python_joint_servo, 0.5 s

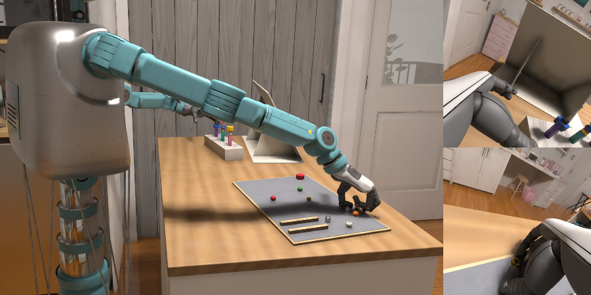R joints 66 51 -82 32 60 -38 70, 552 -650 6, 16 7 -99, 40 -92 0, 12, tips 17 28 107, 18 66 108, 6 43 74. L joints 52 14 3 35 77 -68 -6, 635 193 94, -8 -92 -37, -99 4 12, 96, tips 15 12 123, 21 -106 124, 4 -106 125. Torso joints 382. Base. Camera -360 -1256 463, 57 77 -27, 81 -59 2
right.servo_j([1.144, 0.883, -1.434, 0.554, 1.051, -0.667, 1.221])
right.gripper.move(0.012)
right.move_thumb(0.017, 0.028, 0.107)
right.move_index(0.018, 0.066, 0.108)
right.move_middle(0.006, 0.043, 0.074)
left.servo_j([0.904, 0.250, 0.047, 0.604, 1.342, -1.182, -0.108])
left.gripper.move(0.096)
left.move_thumb(0.015, 0.012, 0.123)
left.move_index(0.021, -0.106, 0.124)
left.move_middle(0.004, -0.106, 0.125)
torso.move(0.382)
base.move(0.000, 0.000, 0.000)

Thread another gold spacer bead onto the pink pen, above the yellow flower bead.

right.gripper.move(0.002)
right.move_thumb(0.018, 0.033, 0.107)
right.move_index(0.018, 0.056, 0.108)
